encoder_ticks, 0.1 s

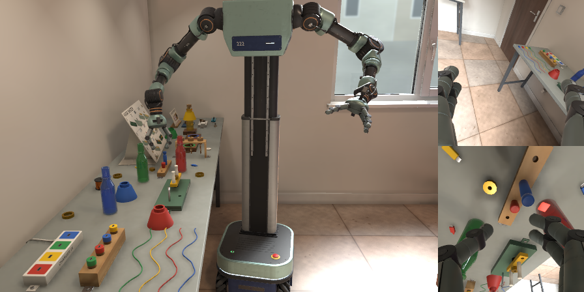R joints -29 48 100 53 -53 -121, 334 -423 122, 24 15 -96, -57 82 -1, 46, tips 0 -32 146, 12 31 147, -12 31 147. L joints -37 59 105 16 14 142, 466 381 301, 88 -37 -29, -28 -91 31, 126, tips 0 75 145, 12 -74 147, -12 -74 147. Torso joints 917. Base. Camera 1788 203 577, -93 -22 -28, -22 97 -2
1717,2599,3186,2656,1448,671,46,0,-32,146,12,31,147,-12,31,147,1626,2722,3239,2225,2208,3661,126,0,75,145,12,-74,147,-12,-74,147,917,0,0,2048

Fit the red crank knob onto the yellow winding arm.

1770,2510,3090,2649,1445,546,46,0,-32,146,12,31,146,-12,31,147,1626,2722,3239,2225,2208,3661,126,0,75,145,12,-74,147,-12,-74,147,917,0,0,2048
